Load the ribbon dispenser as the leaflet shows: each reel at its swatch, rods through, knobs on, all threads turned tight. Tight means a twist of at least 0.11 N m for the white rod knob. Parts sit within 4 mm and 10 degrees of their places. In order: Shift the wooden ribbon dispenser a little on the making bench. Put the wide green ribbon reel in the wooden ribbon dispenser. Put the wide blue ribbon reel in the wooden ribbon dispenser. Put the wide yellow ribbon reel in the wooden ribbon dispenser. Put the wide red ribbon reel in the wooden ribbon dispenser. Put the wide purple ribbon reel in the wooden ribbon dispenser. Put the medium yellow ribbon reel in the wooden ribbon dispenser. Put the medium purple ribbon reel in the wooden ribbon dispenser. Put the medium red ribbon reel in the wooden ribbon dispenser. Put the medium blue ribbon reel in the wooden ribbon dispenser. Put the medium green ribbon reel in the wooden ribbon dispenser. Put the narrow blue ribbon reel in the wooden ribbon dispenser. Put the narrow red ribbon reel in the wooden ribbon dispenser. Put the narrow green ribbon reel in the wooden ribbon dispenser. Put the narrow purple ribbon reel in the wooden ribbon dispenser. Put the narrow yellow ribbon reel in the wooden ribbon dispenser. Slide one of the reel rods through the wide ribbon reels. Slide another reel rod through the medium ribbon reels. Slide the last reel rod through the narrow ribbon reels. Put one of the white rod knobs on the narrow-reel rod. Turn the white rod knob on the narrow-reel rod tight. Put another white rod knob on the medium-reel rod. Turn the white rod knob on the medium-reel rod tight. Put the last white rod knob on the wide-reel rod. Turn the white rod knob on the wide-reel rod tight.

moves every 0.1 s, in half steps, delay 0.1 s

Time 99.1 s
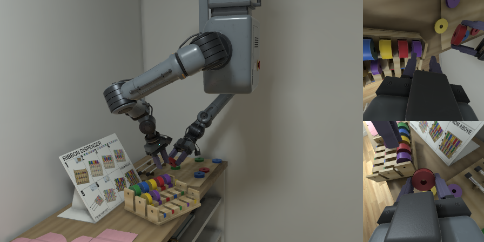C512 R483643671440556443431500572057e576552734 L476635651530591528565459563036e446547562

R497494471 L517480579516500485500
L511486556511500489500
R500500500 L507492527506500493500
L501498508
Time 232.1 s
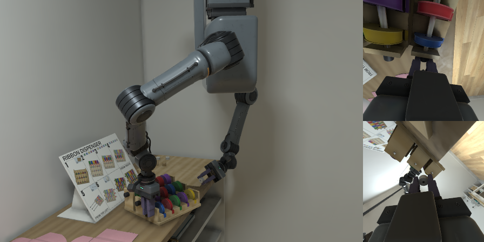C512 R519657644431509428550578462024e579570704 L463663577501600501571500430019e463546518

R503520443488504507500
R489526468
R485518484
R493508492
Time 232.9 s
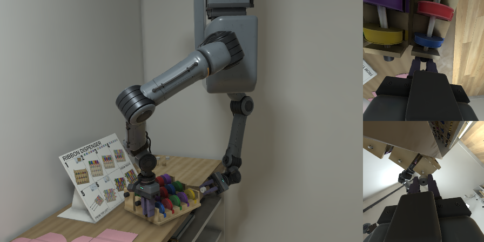C512 R519662633430500429545577455024e573577697 L463663577501600501571500430019e463546518

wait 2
R492496490
R484494483
R480496478
R478498477
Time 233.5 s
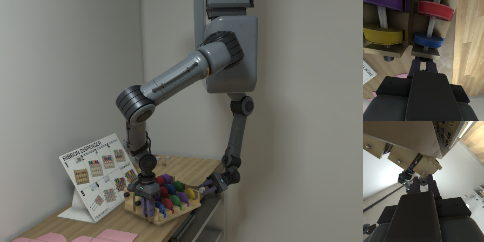C512 R516661630430500429545577455024e573578695 L463663577501600501571500430019e463546518

R479500480
R486500486
R492500490
R493500492
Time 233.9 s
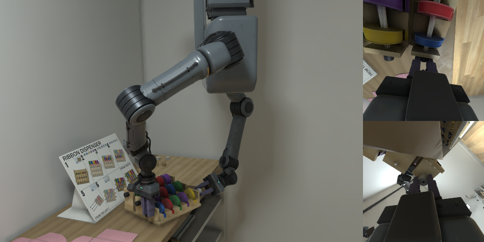C512 R513661626430500429545577455024e572579694 L463663577501600501571500430019e463546518

R493500494
R494500496
R497500497
hold
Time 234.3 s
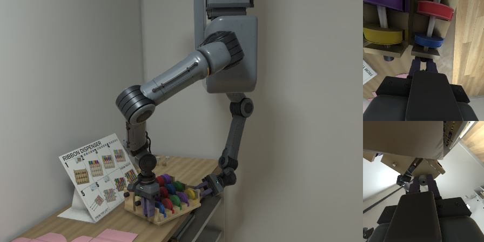C512 R511661625430500429545577455024e572579693 L463663577501600501571500430019e463546518

hold
hold
R497500497
R493500492
R493500492
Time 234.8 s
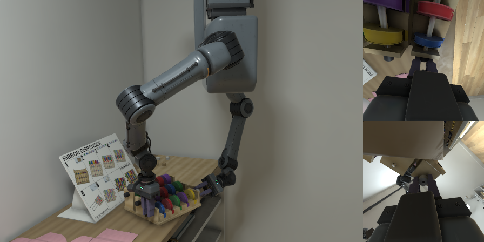C512 R511661624430500429545577455024e572580693 L463663577501600501571500430019e463546518

R493500494494500496500
R497500497473500474500
R497498499450500451500
R499498498439500440500
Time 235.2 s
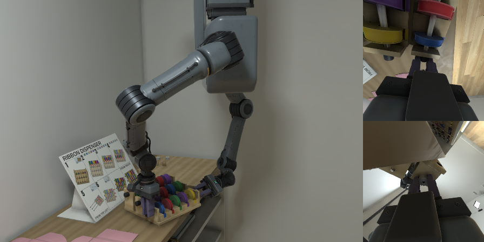C512 R510661624429500429558557442024e571580691 L462663576501600501571500430019e463546518

R499498498438500436500
R497500499438500436500
R497500499436500437500
R497500499436500437500
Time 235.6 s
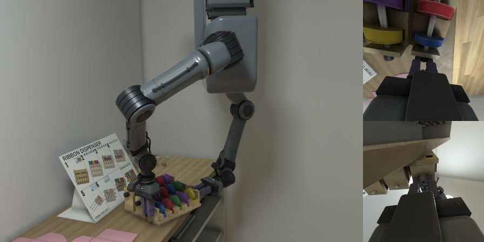C512 R510661624429500429571493429024e571581686 L462663576500600501571500430019e463546518

R497500499436500437510
R497500499436500437507e483516462
R497500497442500441500e478518457
R499498496464500465500
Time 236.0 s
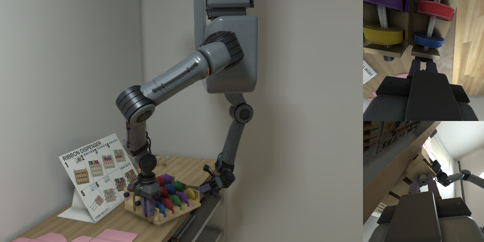C512 R510661624429500429553434447030e568584679 L463663577500600501571500430019e463546518

R499498498487500488500
hold
hold
hold
hold
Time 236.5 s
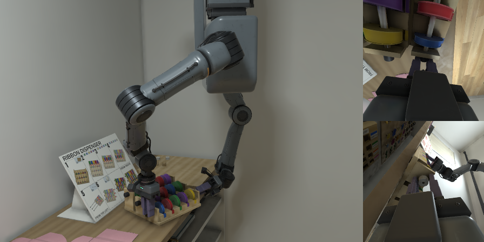C512 R509661623429500429550428451031e567585679 L463663577501600501571500430019e463546518

R500502500532500532500
R500502500565500565500
R501500502578500577500
R500500500578500577500
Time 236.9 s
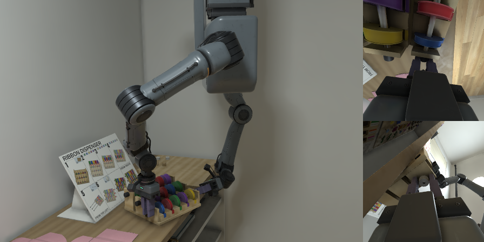C512 R509661624429500429569476432031e569583682 L463663577501600501571500430019e463546518

R500500500578500577500
R500500500579500578500
R500500500577500579500
R500500500576500577500
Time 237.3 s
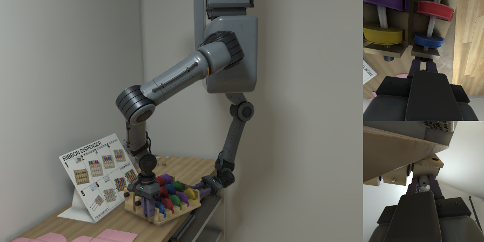C512 R509661623430500429559556441031e571582687 L463663577501600501571500430019e463546518

R500500500578500577500
R503500501578500577500
R502500499578500577500
R500500500578500577500
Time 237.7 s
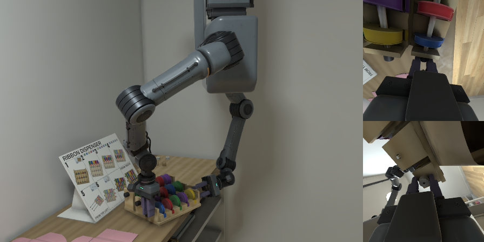C512 R510661624430500429510599490031e571580692 L463663577501600501571500430019e463546518

R500500500576500577500
R500500500576500577500
R500500500576502577500
R500500500578502577500
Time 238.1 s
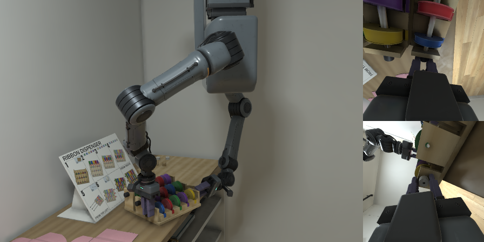C512 R510661624429500429455577545031e570580695 L463663577501600501571500430019e463546518

R500500500579500578500
R500500500578500577469
R500502500578500577500
R499500498572500572484
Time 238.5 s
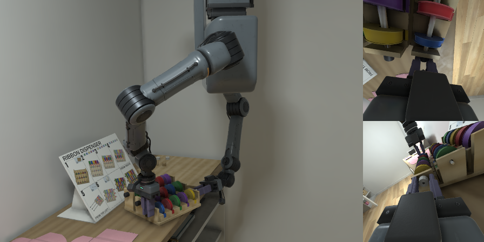C512 R510661623430500429429504570031e567580698 L463663577501600501571500430019e463546518

R498500501544500545500
hold
hold
R500500500493500494500
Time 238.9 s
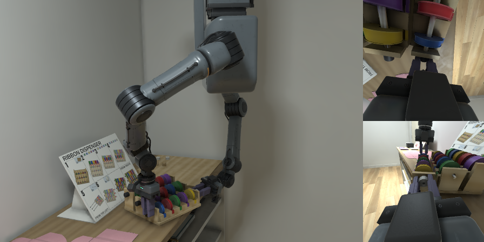C512 R510661623430500429431476568024e566581698 L463663577500600501571500430019e463546518

R500500500468500468500
R500500500439500438500
R500500500425500425500
R500500500423500421500
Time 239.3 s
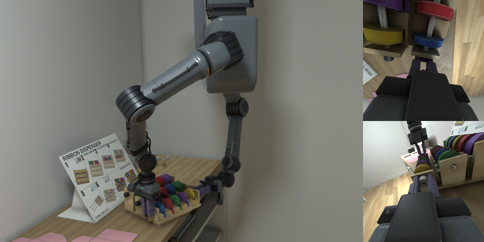C512 R509661623430500429432530567023e568580697 L463663577501600501571500430019e463546518

R500500500423500421500
R500500500424500423500
R500500500424500423500
R500500500421500422500
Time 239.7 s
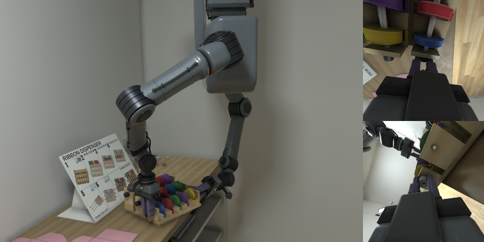C512 R509661623429500429471591529023e571580694 L463663577501600501571500430019e463546518

R500500500421500422500
R502500499424500423500
R502500499424500423500
R500502500422498423500e497504486
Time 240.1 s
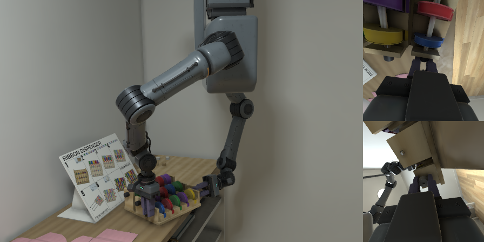C512 R510661623429500430529591471023e572580689 L463663577501600501571500429019e463546518

R500502500422498423500
R500500500422500423500
R502500499424500423500
R500500500424498423500
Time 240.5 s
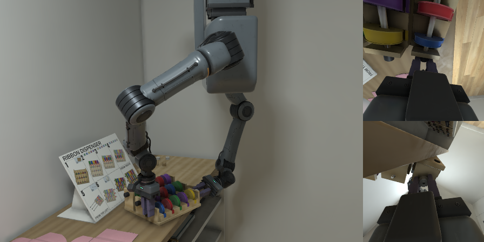C512 R510661623429500430567531433023e571582685 L463663577501600501571500430019e463546518

R499500503422498423500
R500500500422500423510
R502500499421500422508
R502500499428500428500
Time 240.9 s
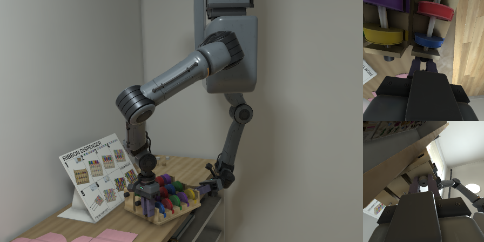C512 R510661623429500429561450439023e568584679 L463663577501600501571500430019e463546518

R501500502454500456500
hold
R498500501
hold
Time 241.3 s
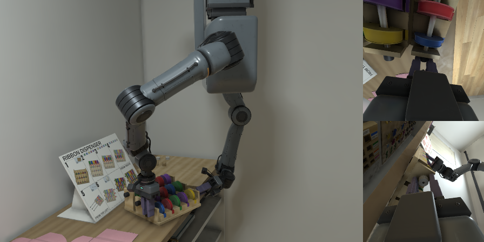C512 R510661623429500429549428451031e567585678 L463663577501600501571500430019e463546518

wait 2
R500500500532500532500
R500500500567500566500
R500500500578500577500
R500500500578500577500
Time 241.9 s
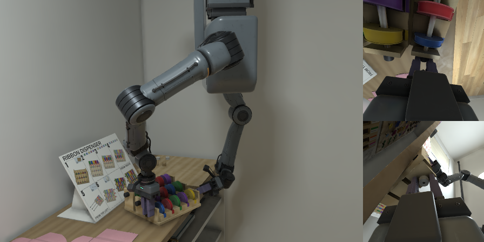C512 R510661623429500429566466434031e569584681 L463663577501600501571500430019e463546518

R500500500578500577500
R501500502576500577500e511488532
R500500500576500577500
R500498500578500577500
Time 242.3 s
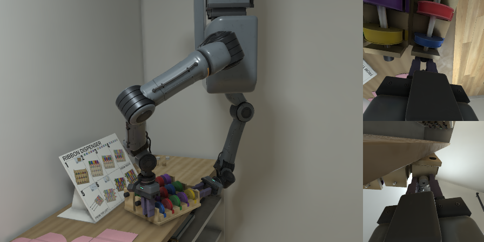C512 R510661623429499429562547437031e571582687 L463663577501600501571500430019e463546518

R502500499578500577500
R501500502578500577500
R498500501579500578500
R500500500578500577500
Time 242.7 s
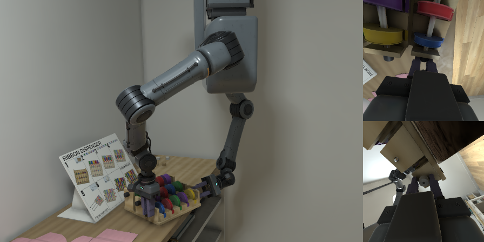C512 R509661624429500429517597483031e571580692 L463663577501600501571500430019e463546518

R500500500576500577500
R500500500576500577500
R500500500578500577500
R500500500578502577500
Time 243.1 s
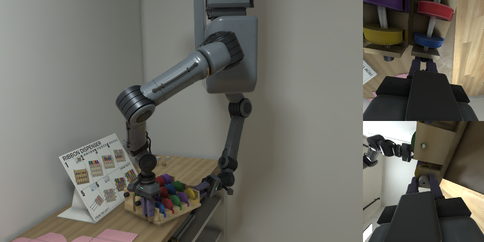C512 R509661623430500429460583539031e570580696 L463663577501600501571500430019e463546518

R500502500576502577500
R500502500578500577468
R500500500578500577500
R500500500572500572484
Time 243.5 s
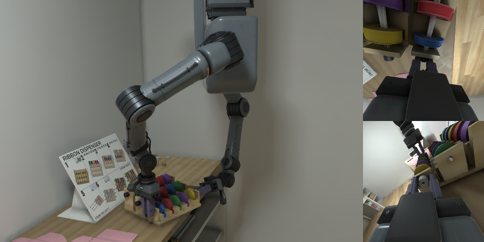C512 R510661624430500429430514570031e567580698 L463663577501600501571500430019e463546518

R500500500544500545500
R500500500515500516500
hold
R500500500493500494500
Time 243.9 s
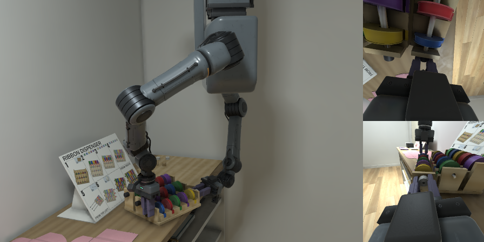C512 R510661624430500429431475568024e566581698 L463663577500600501571500430019e463546518

R500500500467500466500
R500500500438500436500
R500500500425500425500
R500500500423500421500
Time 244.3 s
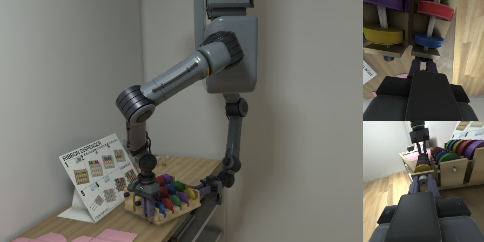C512 R510661624430500429430520569024e568580697 L463663577501600501571500430019e463546518

R500500500423500421500
R500500500424500423500
R500500500422500423500
R500500500421500422500
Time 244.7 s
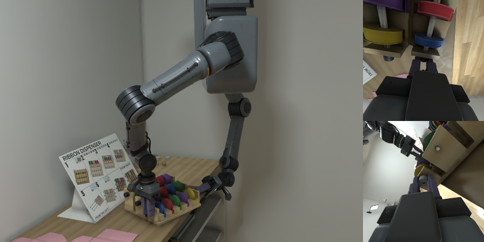C512 R509661624429500429464586535024e570580694 L463663577501600501571500430019e463546518

R500500500424500423500
R500500500424500423500
R500500500424500423500
R500500500422500423500
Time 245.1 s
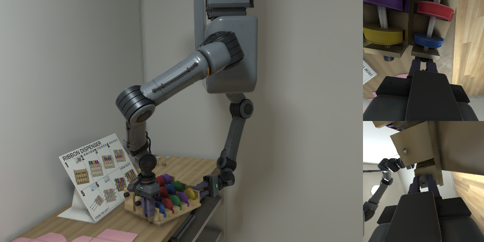C512 R509661624429500429522595478024e572581690 L463663577501600501571500430019e463546518

R500502500422500423500
R500500500422498423500e494506485
R500500500424498423500
R500500500423500421500
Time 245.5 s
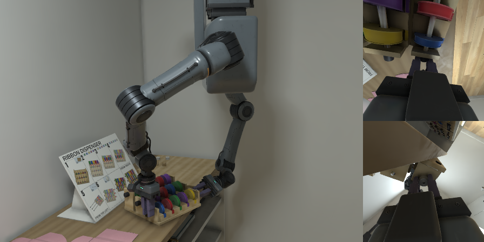C512 R509661624429500429564541436024e571582685 L463663577501600501571500430019e463546518

R502500499422500423500
R500500500422500423510
R500500500422500423507
R500500500428500428500
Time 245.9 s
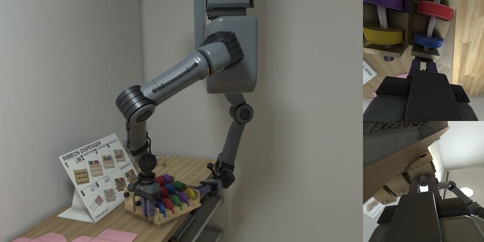C512 R509661624429500429565460435024e568584679 L463663577501600501571500430019e463546518

R500500500456498455500
hold
R498500501497500499500
R500500500
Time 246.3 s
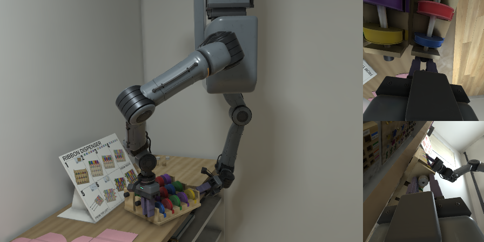C512 R509661623430500429549428451031e567585678 L463663577500600501571500430019e463546518

hold
hold
R500500500533500534500
R500500500567500566500
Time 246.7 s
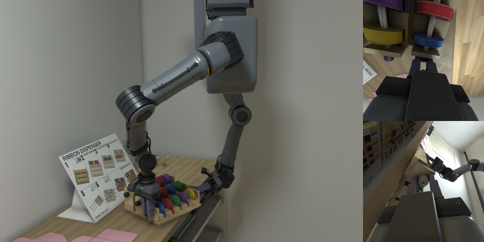C512 R509661623430500429556438445031e567585679 L463663577501600501571500430019e463546518

R501500502578500577500
R501500502576500577500
R500500500577500579500
R500500500579500578500
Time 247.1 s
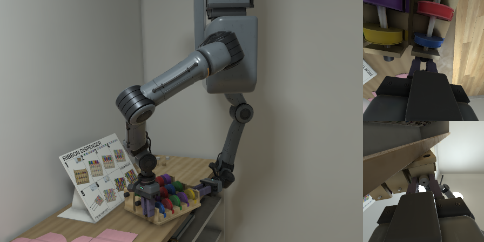C512 R509661624430500429570517431031e570583684 L463663577501600501571500430019e463546518

R500500500578500577500
R500500500576500577500
R500500500576500577500
R500500500578502577500
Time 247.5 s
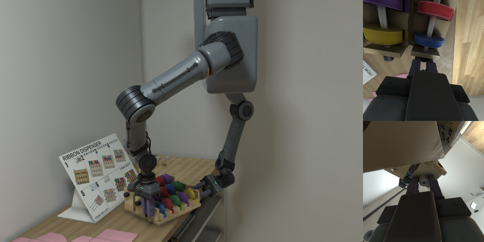C512 R509661624430500429538585462031e571581689 L463663577501600501571500430019e463546518

R502500499578502577500
R502500499578500577500
R498500501578500577500
R498500501578500577500
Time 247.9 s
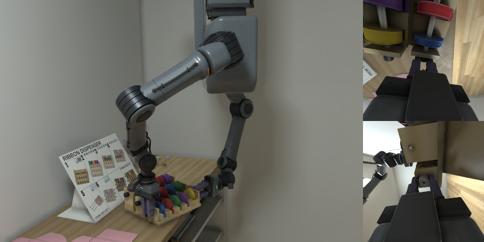C512 R509661624429500429481596519031e571580693 L463663577501600501571500430019e463546518

R500500500576500577500
R500500500576500577500
R500502500578500577500
R500500500578500577469e481502516
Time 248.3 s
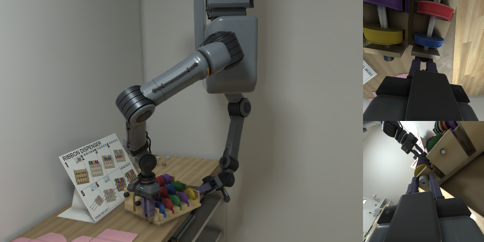C512 R509661623430500429436544563031e569580696 L463663577501600501571500430019e463546518

R500500500578500577500
R500500500572500572484
R500500500544502545500
hold
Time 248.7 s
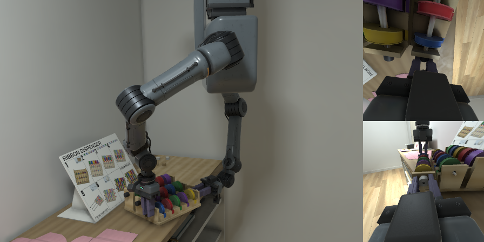C512 R510661624430500429431477569024e565581698 L463663577500600501571500430019e463546518

hold
R500500500493500494500
R500500500468500468500
R500500500438500436500
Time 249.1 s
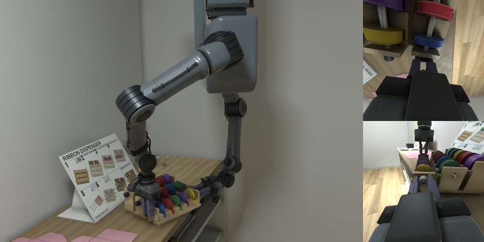C512 R510661624430500429429490570024e566581698 L463663577501600501571500430019e463546518

R500500500425500425500
R500500500422500423500
R500500500423500421500
R500500500423500421500
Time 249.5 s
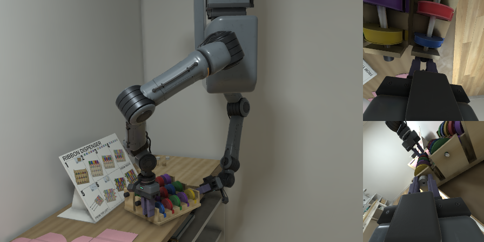C512 R510661623429500429447567552024e569580696 L463663577501600501571500430019e463546518

R500500500424500423500
R500502500424500423500
R500502500422500423500
R500500500422500423500
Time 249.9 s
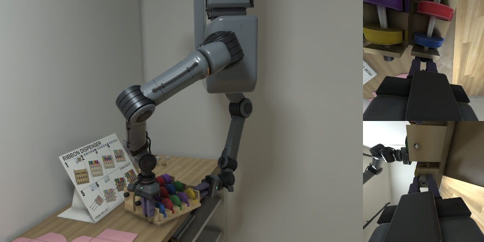C512 R510661624429499429499600500024e571580692 L463663577501600501571500430019e463546518

R500500500424498423500
R500500500424498423500
R500500500421500422500
R500500500421500422500
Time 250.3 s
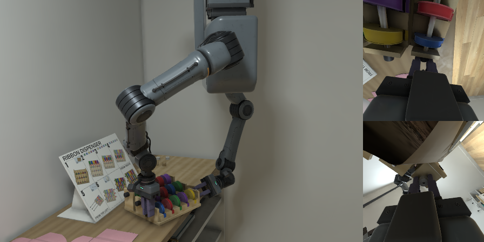C512 R510661624429500429552567447024e571581687 L463663577501600501571500430019e463546518

R500500500424498423500
R500500500424498423500
R500500500422500423500
R500500500422500423510e489508483
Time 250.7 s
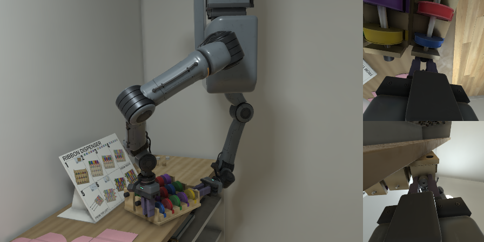C512 R509661624429500429570490430024e569583682 L463663577501600501571500430019e463546518

R500500500424500423507
R500500500428500428500
R500500500454500456500
hold
